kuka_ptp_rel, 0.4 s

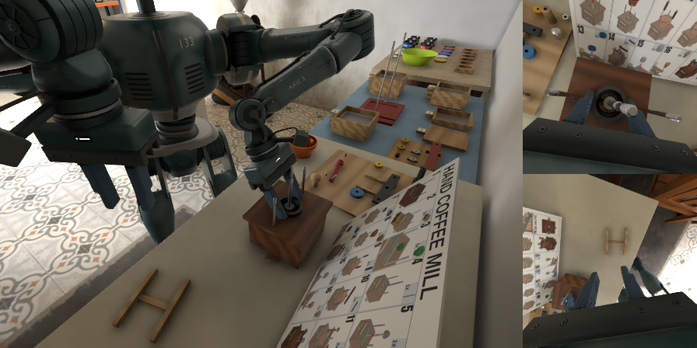R joints 108 27 -89 83 -75 102 87, 496 -118 273, 0 -1 -100, -50 -86 1, 40. L joints 105 33 -114 119 66 -83 -61, 458 159 110, 43 25 -87, 50 -87 0, 57. Torso joints 356. Base. Camera 804 -62 512, -72 32 -62, 42 91 -2

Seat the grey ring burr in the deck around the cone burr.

L: PTP_REL {A1 -0.03, A2 0.06, A3 0.01, A4 0.03, A5 -0.08, A6 0.07, A7 0.01}
L: GRIP(68.1)
